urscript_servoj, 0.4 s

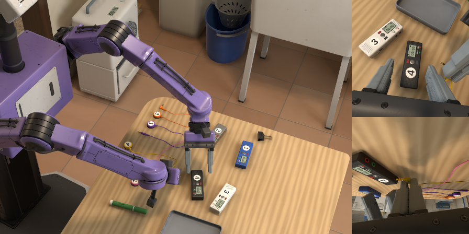R joints 121 -6 22 65 47 -59 -94, 598 56 50, -1 66 -75, -96 -21 -16, 6. L joints 130 -11 -9 78 85 -58 94, 661 111 60, 33 -55 -76, -86 -50 -1, 60. Torso joints 616. Camera 1136 -936 1530, -32 60 -73, 87 49 2
servoj([2.1188, -0.0993, 0.3863, 1.1413, 0.8266, -1.0365, -1.6328]) # right
rq_move(239) # right
servoj([2.2704, -0.1983, -0.1633, 1.3616, 1.4819, -1.0076, 1.6417]) # left
rq_move(92) # left
set_torso([0.616])

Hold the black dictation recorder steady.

servoj([2.1180, -0.0997, 0.3859, 1.1415, 0.8264, -1.0351, -1.6337]) # right
rq_move(255) # right
servoj([2.2851, -0.1918, -0.1438, 1.3839, 1.4667, -0.9949, 1.6328]) # left
